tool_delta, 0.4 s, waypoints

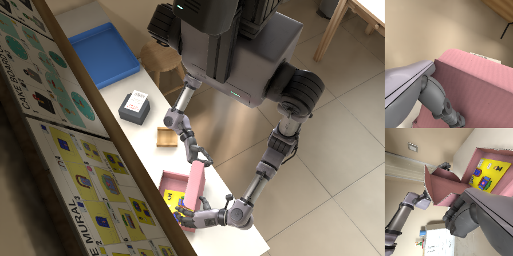R 101 1353 622, 86 -17 -48, -34 51 -79, 0, tips 12 41 120, 21 49 125, 5 50 125, -11 50 122, -29 52 109. L 21 1387 449, -53 55 64, 83 18 53, 96, tips 15 10 122, 25 -100 126, 5 -106 125, -16 -106 122, -40 -102 103. Base. Camera 1566, 2 87 50, 100 -2 0

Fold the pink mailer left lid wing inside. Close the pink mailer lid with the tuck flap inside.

R502507492501500502500t501502500i500504501m500502500r499501500l500500500 L501501511500501499486t501497501i499506501m500500501r500500500l500500501 B500500500
